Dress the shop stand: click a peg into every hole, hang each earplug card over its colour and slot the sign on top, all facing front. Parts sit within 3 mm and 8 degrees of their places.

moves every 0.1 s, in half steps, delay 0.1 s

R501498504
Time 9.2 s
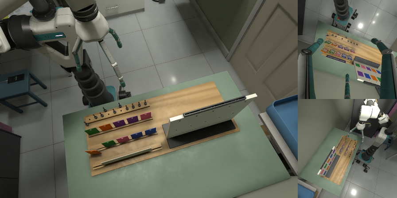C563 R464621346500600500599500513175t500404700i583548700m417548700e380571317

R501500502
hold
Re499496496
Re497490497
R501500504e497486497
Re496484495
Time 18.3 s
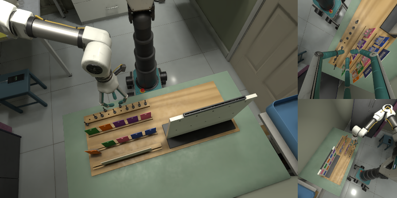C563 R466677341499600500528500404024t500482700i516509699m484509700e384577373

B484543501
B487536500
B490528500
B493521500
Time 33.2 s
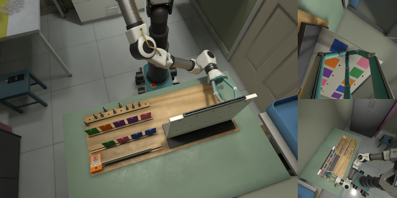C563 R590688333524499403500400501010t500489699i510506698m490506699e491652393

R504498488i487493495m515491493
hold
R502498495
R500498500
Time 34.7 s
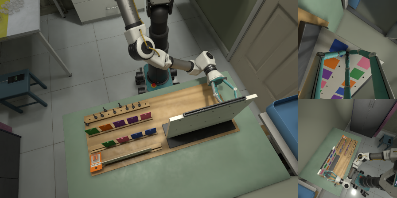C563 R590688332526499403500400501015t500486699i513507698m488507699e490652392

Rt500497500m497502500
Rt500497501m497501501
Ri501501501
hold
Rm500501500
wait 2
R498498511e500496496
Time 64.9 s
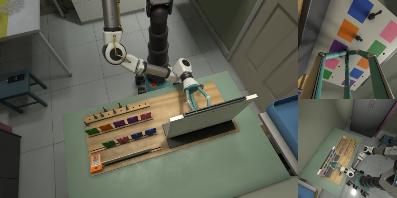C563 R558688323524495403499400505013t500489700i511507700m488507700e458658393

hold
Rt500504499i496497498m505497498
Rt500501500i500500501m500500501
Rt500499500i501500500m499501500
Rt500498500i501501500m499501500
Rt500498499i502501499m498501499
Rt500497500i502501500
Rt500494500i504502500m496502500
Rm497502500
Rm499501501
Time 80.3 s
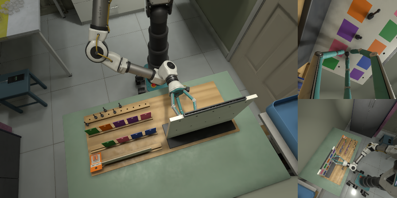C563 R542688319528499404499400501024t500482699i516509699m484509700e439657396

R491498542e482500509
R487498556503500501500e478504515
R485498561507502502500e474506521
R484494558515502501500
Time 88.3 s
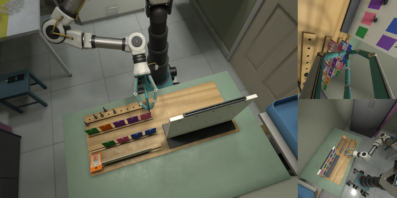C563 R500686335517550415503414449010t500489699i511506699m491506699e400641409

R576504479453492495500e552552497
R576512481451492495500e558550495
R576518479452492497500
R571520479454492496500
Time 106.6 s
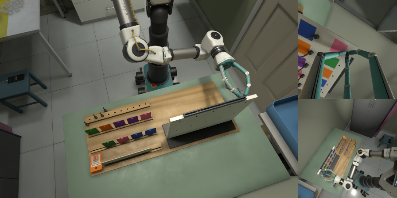C563 R590658333527502404500400498010t500489699i510506698m490505699e484646384

R504498488e494488490
hold
Rm512494496
Ri489492496
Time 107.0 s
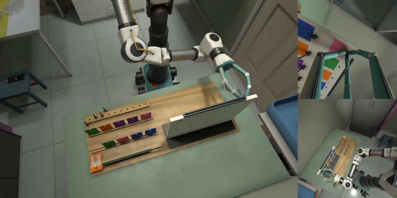C563 R590658332528501404500400499010t500488699i510505698m490505699e483645383

R503498501
R501498502
R501498504
hold
R501498504
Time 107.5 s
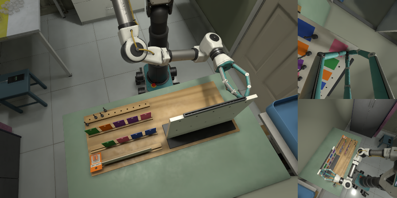C563 R590658332528501404500400499010t500488699i511505699m490505699e483645383

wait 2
Rt500505499i494496498m506497498
Rt500501500i499500500m501500500
Rt500499500i501500500m499500500
Rt500499500i501501500m499501500
Rt500498500i502501500m498501500
Rt500497500i502501500m498501500
Ri502501500m497501500
Rt500498500i502501500m497502500
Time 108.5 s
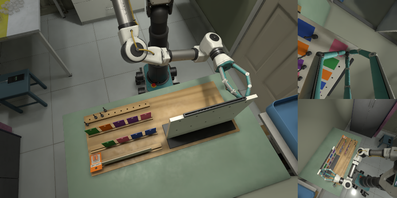C563 R590658332528501404500400499018t500484699i514507699m487507699e483645383

Rt500498500i502502500m497502500
hold
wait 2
R498498511
R496498523
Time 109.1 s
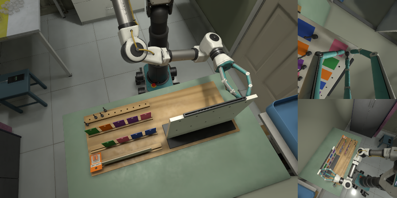C563 R590658332528501404500400499024t500482699i516509699m484509700e483645383

R491500544
R486500559503500501500e494514511
R480500565507502502500e492516512
R474496559511502502500
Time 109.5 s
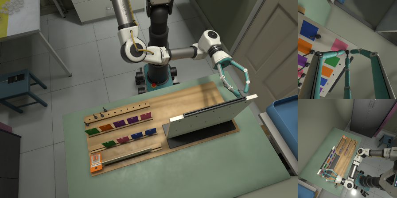C563 R588658339529502404500400498024t500482699i516509699m484509700e482648385

R458502542516504502500
R440506523520504503500
R417512508527506503500e428510498
R397514501531506503500e408506495
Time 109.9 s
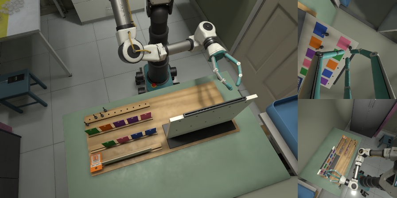C563 R580659345527512404501401488024t500482699i516509699m484509700e474650386

R382518498534508504500e394504498
R373520498536508503500e386502503
R369520499538508505500e381498507
R369520499538508505500e380494510
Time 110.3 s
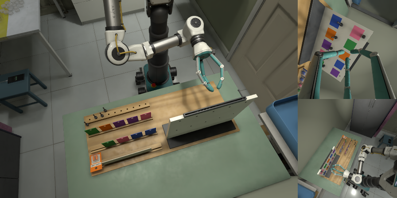C563 R560664345523531408503405469024t500482699i516509699m484509700e456651386

R368520497538508505500e377488515
R368522497538508505500e377482519
R370520496538508505500e374472523
R370520496538508505500e375464527
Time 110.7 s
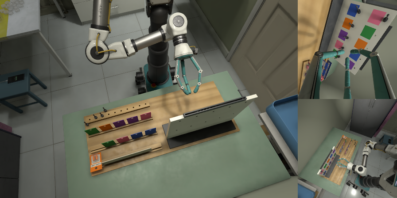C563 R537669345518552417503415448024t500482699i516509699m484509700e435648389

R370520496538508505500e372454530
R370522496538508505500e372446534
R367522495538508505500e374436540
R369522494538508505500e377428543
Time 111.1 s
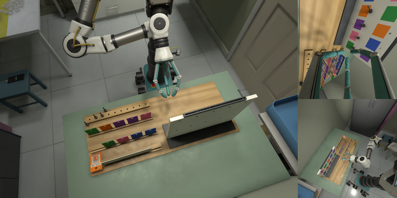C563 R514674344514570430502429430024t500482699i516509699m484509700e414640394

R369522494538508505500
R369522494538508505500
R369522494540506504500
R369522493540506504500
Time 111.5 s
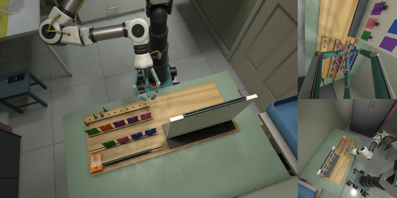C563 R491680344509584446501446416024t500482699i516509699m484509700e395627402

R369522493540506504500
R369524493538508505500e432412547
R369524493538508505500e446422542
R369524493538508505500
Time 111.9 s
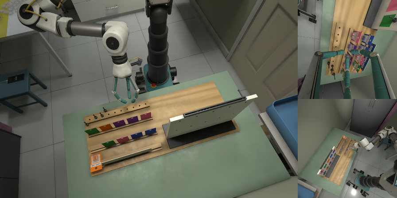C563 R469685344505594467499467406024t500482699i516509699m484509700e383613410

R376522494538506505500
R385522495536506503500
R404518496529506504500
R424520497525506503500
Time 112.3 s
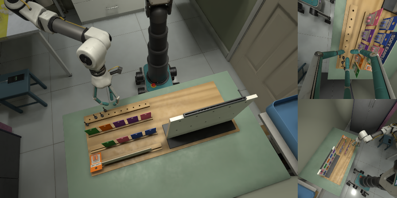C563 R447690343502599487495487401024t500482699i516509699m484509700e379606415

R452528497520504503500
R473538497516502502500
R491540499
R499534503
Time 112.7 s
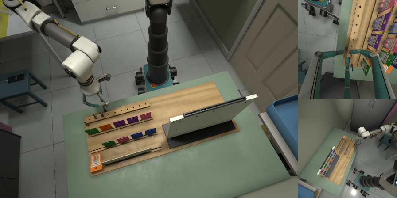C563 R438695343501600499493499400024t500482699i516509699m484509700e380607413

R501518504501500502500
R501508504
hold
hold
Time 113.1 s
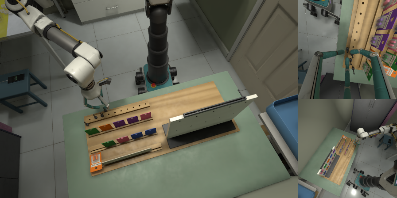C563 R438699343500600500493500400024t500482699i516509699m484509700e380609413

hold
R503504503
R503512501
R501530502
R501544502
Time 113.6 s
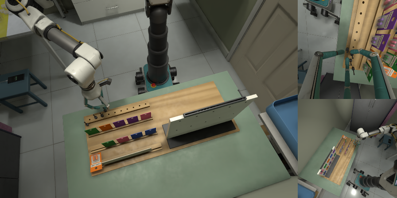C563 R438700343500600500493500400024t500482699i516509699m484509700e381609412

R500556504
R501556504
R501546504
R503530501
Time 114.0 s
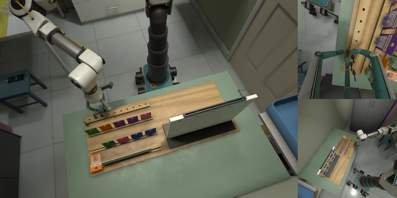C563 R438710344500600500493500400024t500482699i516509699m484509700e382613412

R501516502
hold
hold
hold
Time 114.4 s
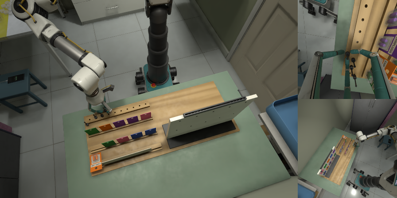C563 R438713343500600500493500400024t500482699i516509699m484509700e383614412

Rt500504500i497498500m504498500
hold
Rt500504500i497498500m504498500
Rt500504500i497498500m504497500
Rt500504500i497498500m504497500
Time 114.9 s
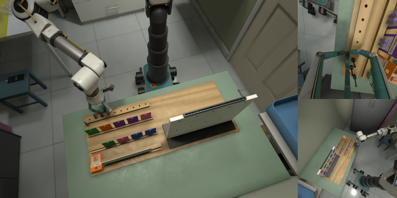C563 R438713343500600500493500400015t500486699i513507699m488507700e383614412

Rt500504500i497498500m504497500
Rt500501500i499499500m503499499
Rt500505498i493496498m508496497
Rt500509496i488493495m513493494
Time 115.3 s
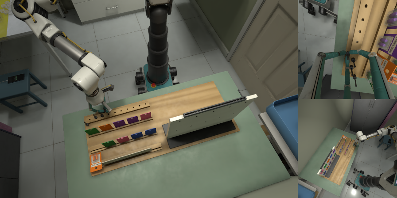C563 R438713343500600500493500400012t500488700i513507699m490506700e383614412

Rt500511496i486492495m514491494
Ri486493494
Rt500509497
hold
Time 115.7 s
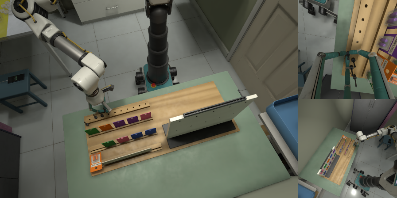C563 R438713344500600500493500400010t500490699i512506699m491506699e383614412

Ri487493495
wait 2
R503488501
R503476501
R503458503496500500500
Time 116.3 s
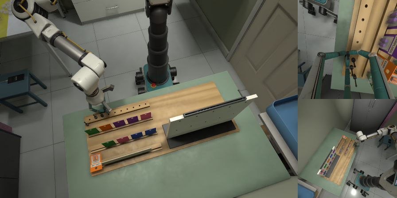C563 R438712343500600500493500400010t500490699i511506699m491505699e382614412

R507446506489498500500
R522446507484498498500
R543452507480496497500e487480516
R571460507473496497500e495494508
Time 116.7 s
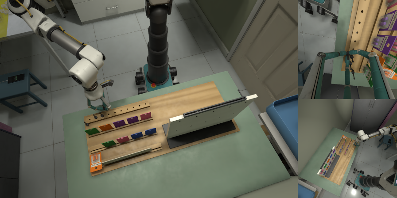C563 R441703344501600492494492400010t500490699i511506699m491505699e380610415

R595462506469494497500e503508501
R614460508464494497500e510524494
R625458508460492496500e520536486
R631456507457492495500
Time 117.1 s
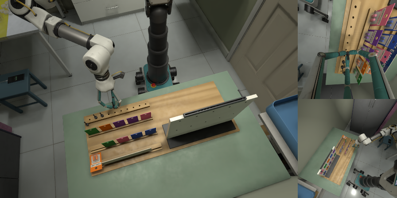C563 R458697343503596473497473404010t500490699i511506699m491505699e382613413

R634456509457492495500
R634456509457492495500
R634456509457494495500
R633458507455494496500e569582467
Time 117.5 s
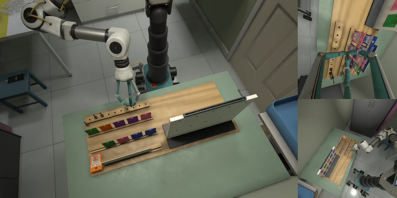C563 R480689343507587451501451413010t500490699i511506699m491505699e390626408

R633458507455494496500e579582465
R633458507455492496500e586580467
R633458507455492496500e594578470
R631458506455492496500e599572473
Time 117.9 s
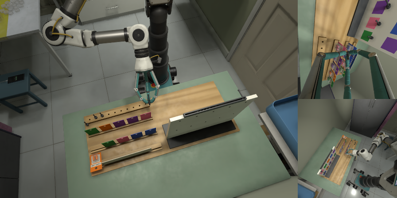C563 R503682342512572431502431428010t500490699i511506699m491505699e406640402

R631458506455492496500e603566473
R633460505457492495500e606556474
R633460505457492495500e608548475
R633460505455492496500e608538475
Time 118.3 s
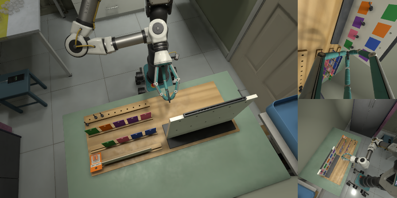C563 R525674342517552416503415448010t500490699i511506699m491505699e425651397

R633460505455492496500e609530477
R632462503455492496500e609522477
R631462501457492495500e608516480
R627464501459492494500e602508482
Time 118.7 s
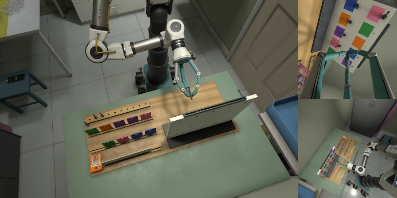C563 R548666341522529407502404471010t500490699i511506699m491505699e445656393

R618464502462492495500e595502485
R601470502466492496500e580498486
R584474500471494498500e566494488
R561484485478494498500
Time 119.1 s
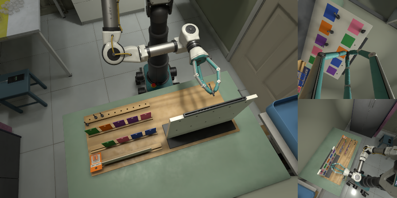C563 R566660341526509404501400491010t500490699i511506699m491505699e461656391

R541490472482496498500
R523496465
R514498469494498500500
R508498482
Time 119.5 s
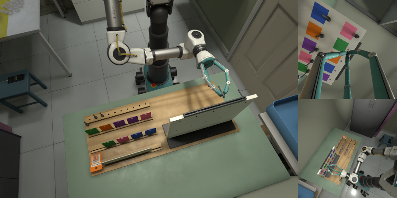C563 R571658336527501404500400499010t500490699i511506699m491505699e464654389

hold
hold
hold
hold
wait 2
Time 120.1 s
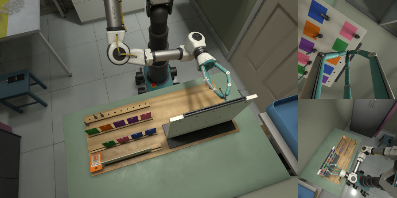C563 R572658335528500404500400500010t500490699i511506699m491505699e464654389

R504498494
R506496489
R507496484
R507496484
R506498487e503490490
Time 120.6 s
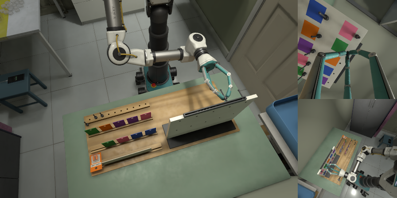C563 R573658332528500404500400500010t500490699i511506699m491505699e465653388

R505498490
R505498492
R506498493
R504498494
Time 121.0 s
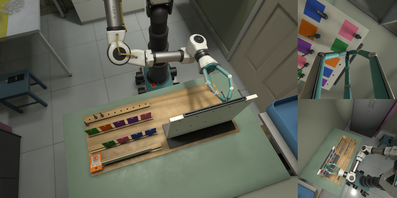C563 R573658330528500404500400500010t500490699i511506699m491505699e465652387

R504498494
hold
hold
hold
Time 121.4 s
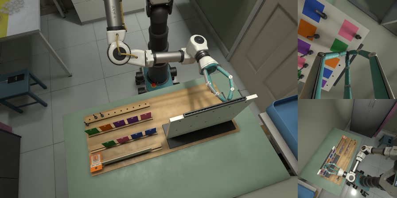C563 R573658329528500404500400500010t500490699i511506699m491505699e465652387

R504498494497500499500
R505500490496500500500
R506500487
R506498487497500499500
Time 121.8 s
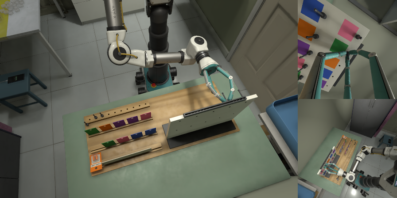C563 R574658329528499404500400501010t500490699i511506699m491505699e465652387

hold
R505498490
R504498494
hold
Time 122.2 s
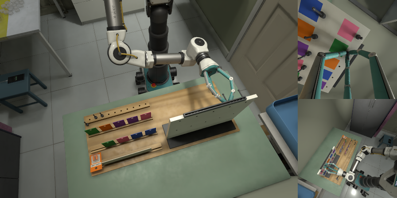C563 R574658327528498404499400502010t500489699i511506699m491505699e466652387

R503498501
R501498504
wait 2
Rt500507498i490495496m510494496
Rt500502499i497498499m503498499
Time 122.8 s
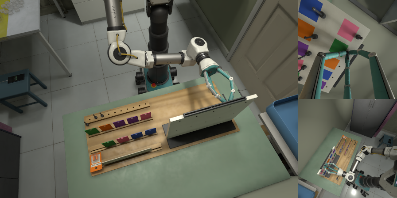C563 R574658328528498404499400502013t500488699i513507699m490506700e466652387

Rt500499500i501500500m499500500
Rt500499500i501501500m499501500
Rt500499500i501501500m499501500
Rt500498500i502501500m498501500
Rt500496500i503502500m497502500
Rt500496500m496502500
Rt500497500i501501500m497502500
Rt500498500m498501500
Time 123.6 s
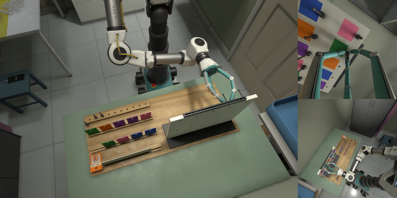C563 R574658328528498404499400502021t500483699i516509699m486508700e466652387

Rm499501500
hold
Ri500500501
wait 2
R500498511
R496498523
R491498544e492508507
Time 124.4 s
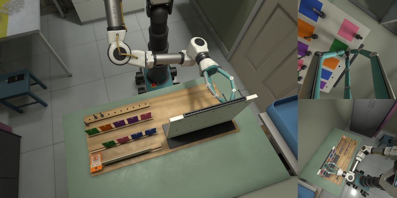C563 R574658328528498404499400502024t500482699i516509700m484509700e465652387

R484498560501500502500e489512511
R480496565506500504500e483512513
R475498559513500506500e477512513
R462500540517498506500e461506509
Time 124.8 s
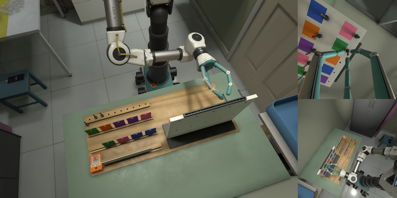C563 R571658337528500404500400500024t500482699i516509700m484509700e463654389

R442506522520498507500e439500504
R419512506525498510500e413492501
R399516498530498512500e393484500
R383518496535498514500e377474504
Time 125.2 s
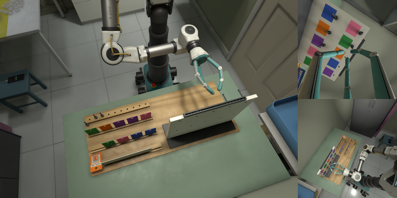C563 R560660341529514405505401487024t500482699i516509700m484509700e450654390

R374518495537498514500e368464508
R369520494540498515500e363452512
R369522494540496515500e362442514
R369522494541496517500e362432521
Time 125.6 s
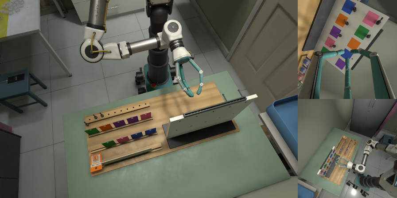C563 R539666340528537412514407465024t500482699i516509700m484509700e427646391

R369522494541496517500e364424526
R369520494541498517500e368414531
R369520493540498515500e374404535
R370522492540498515500e381400541
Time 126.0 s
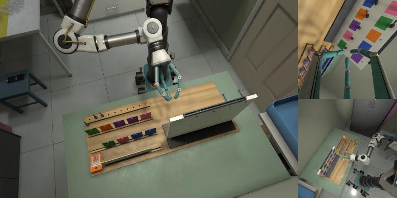C563 R516671339526559424523419445024t500482699i516509700m484509700e406633396

R370522492540496515500e392396548
R370522492541496517500e402400553
R370522490541496517500e415400552
R370524490541496517500e429408551
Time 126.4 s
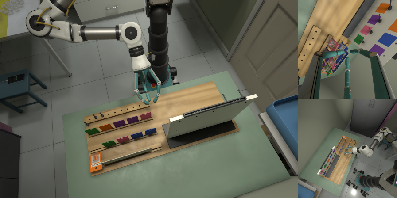C563 R493677338521577440531436429024t500482699i516509700m484509700e389617403

R370524490541498517500e443416546
R370524490542498516500
R370526490542498516500
R372526489542496514500
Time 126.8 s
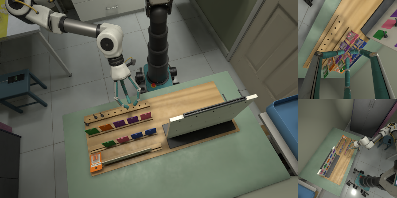C563 R471682337514591460537458417024t500482699i516509700m484509700e381604410

R374526490540496515500
R379524493538496515500
R390524493535498514500
R407520493530498512500
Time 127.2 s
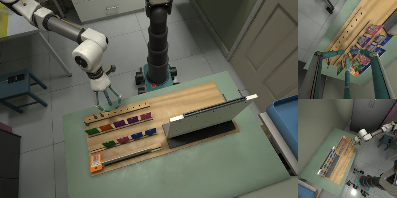C563 R449688336507598482542481411024t500482699i516509700m484509700e379600412

R427520494525498510500
R452528497521498509500
R474538499516498507500
R492540501510500505500
